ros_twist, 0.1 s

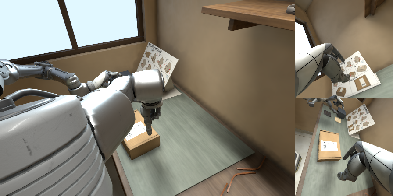R 592 -157 237, -9 -15 -98, 49 86 -17, 32, tips 13 18 134, 16 84 136, 7 47 81, -11 43 71. L 606 279 205, 86 10 -50, -50 -6 -87, 32, tips 13 -18 134, 16 -84 135, 7 -47 80, -11 -44 71. Base. Camera 417 -585 690, 31 76 -58, 91 -42 -6

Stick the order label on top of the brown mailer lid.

finished: true
